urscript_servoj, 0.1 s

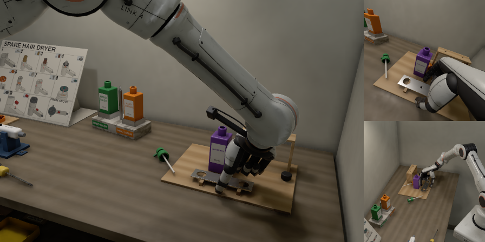R joints 32 59 71 35 64 -99, 704 -200 850, -13 32 -94, 92 39 0, 38, tips 21 26 177, 21 108 178, 9 62 106, -14 57 94, -31 55 85. Torso joints 583. Base. Camera 89 -631 1306, 67 65 -37, 71 -71 4
servoj([0.5592, 1.0270, 1.2423, 0.6184, 1.1203, -1.7315])
rq_move(185)
set_thumb([0.021, 0.026, 0.177])
set_index([0.021, 0.108, 0.178])
set_middle([0.009, 0.062, 0.106])
set_ring([-0.014, 0.057, 0.094])
set_little([-0.031, 0.055, 0.085])
set_torso([0.583])
set_base([0.000, 0.000, 0.0000])

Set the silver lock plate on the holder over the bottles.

servoj([0.5602, 1.0278, 1.2444, 0.6237, 1.1195, -1.7373])
rq_move(197)
set_thumb([0.021, 0.031, 0.176])
set_index([0.021, 0.103, 0.178])
set_ring([-0.014, 0.056, 0.094])
set_little([-0.030, 0.055, 0.085])
